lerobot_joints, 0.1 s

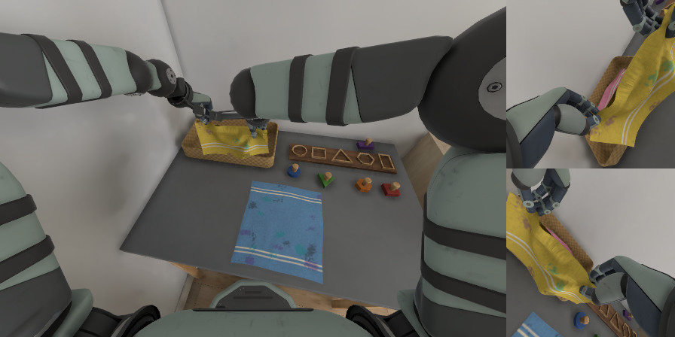R joints 148 -5 48 94 51 -17 15, 535 -4 207, 4 2 -100, 99 -17 4, 1, tips 13 34 103, 17 47 105, 3 48 105, -10 53 102. L joints 151 8 10 93 -1 -23 -22, 594 148 206, 3 1 -100, -92 40 -2, 0, tips 14 -37 102, 18 -50 105, 4 -49 104, -10 -45 102. Torso joints 609. Base. Head 0 52. Camera 130 1 556, 62 0 -79, 0 -100 0
{"right_j1.pos": 148.1, "right_j2.pos": -4.5, "right_j3.pos": 48.3, "right_j4.pos": 94.1, "right_j5.pos": 50.9, "right_j6.pos": -16.8, "right_j7.pos": 14.9, "right_grip.pos": 1, "right_thumb_x.pos": 12.7, "right_thumb_y.pos": 33.8, "right_thumb_z.pos": 103.3, "right_index_x.pos": 17.0, "right_index_y.pos": 46.8, "right_index_z.pos": 104.6, "right_middle_x.pos": 3.0, "right_middle_y.pos": 47.8, "right_middle_z.pos": 104.6, "right_ring_x.pos": -10.4, "right_ring_y.pos": 53.0, "right_ring_z.pos": 101.7, "left_j1.pos": 151.0, "left_j2.pos": 7.7, "left_j3.pos": 10.2, "left_j4.pos": 92.9, "left_j5.pos": -1.0, "left_j6.pos": -22.6, "left_j7.pos": -21.9, "left_grip.pos": 0, "left_thumb_x.pos": 14.0, "left_thumb_y.pos": -37.4, "left_thumb_z.pos": 102.1, "left_index_x.pos": 17.9, "left_index_y.pos": -50.1, "left_index_z.pos": 104.9, "left_middle_x.pos": 3.9, "left_middle_y.pos": -49.1, "left_middle_z.pos": 104.2, "left_ring_x.pos": -10.2, "left_ring_y.pos": -45.4, "left_ring_z.pos": 102.1, "t1.pos": 609.4, "forward.pos": 0.0, "left.pos": 0.0, "turn_left.pos": 0.0, "pan.pos": 0.0, "tilt.pos": 51.6}

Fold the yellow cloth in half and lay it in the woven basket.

{"right_j1.pos": 148.1, "right_j2.pos": -4.5, "right_j3.pos": 48.3, "right_j4.pos": 94.1, "right_j5.pos": 50.9, "right_j6.pos": -16.8, "right_j7.pos": 14.9, "right_grip.pos": 0, "right_thumb_x.pos": 14.0, "right_thumb_y.pos": 40.4, "right_thumb_z.pos": 101.1, "right_index_x.pos": 16.8, "right_index_y.pos": 41.6, "right_index_z.pos": 102.6, "right_middle_x.pos": 4.0, "right_middle_y.pos": 46.0, "right_middle_z.pos": 103.6, "right_ring_x.pos": -10.4, "right_ring_y.pos": 53.1, "right_ring_z.pos": 101.7, "left_j1.pos": 151.0, "left_j2.pos": 7.7, "left_j3.pos": 10.2, "left_j4.pos": 92.9, "left_j5.pos": -1.0, "left_j6.pos": -22.6, "left_j7.pos": -21.9, "left_grip.pos": 0, "left_thumb_x.pos": 13.3, "left_thumb_y.pos": -40.9, "left_thumb_z.pos": 100.8, "left_index_x.pos": 17.6, "left_index_y.pos": -45.7, "left_index_z.pos": 103.5, "left_middle_x.pos": 3.9, "left_middle_y.pos": -47.7, "left_middle_z.pos": 103.6, "left_ring_x.pos": -10.2, "left_ring_y.pos": -45.3, "left_ring_z.pos": 102.1, "t1.pos": 609.4, "forward.pos": -0.1, "left.pos": 0.0, "turn_left.pos": 0.0, "pan.pos": 0.0, "tilt.pos": 51.6}
